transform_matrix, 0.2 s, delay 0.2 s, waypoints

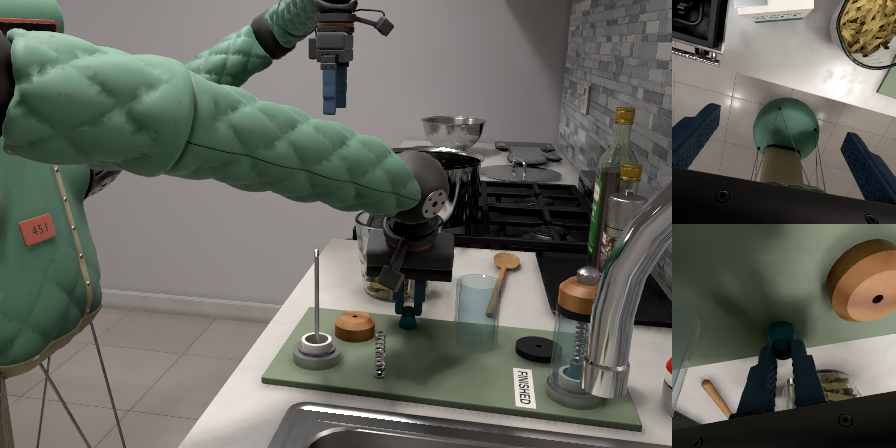R 774 -122 954, -1 42 -91, -100 0 1, 15. L 621 160 1205, 0 0 -100, 0 -100 0, 110. Camera 804 -964 1311, -15 95 -28, 99 16 1
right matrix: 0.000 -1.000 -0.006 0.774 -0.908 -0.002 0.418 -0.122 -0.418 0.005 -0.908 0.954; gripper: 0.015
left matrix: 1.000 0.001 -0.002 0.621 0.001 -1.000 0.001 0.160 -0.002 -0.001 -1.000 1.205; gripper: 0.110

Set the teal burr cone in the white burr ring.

right matrix: 0.001 -1.000 -0.004 0.768 -0.908 -0.003 0.418 -0.130 -0.418 0.003 -0.908 0.986; gripper: 0.009
left matrix: 1.000 0.001 -0.001 0.622 0.001 -1.000 0.001 0.160 -0.001 -0.001 -1.000 1.205
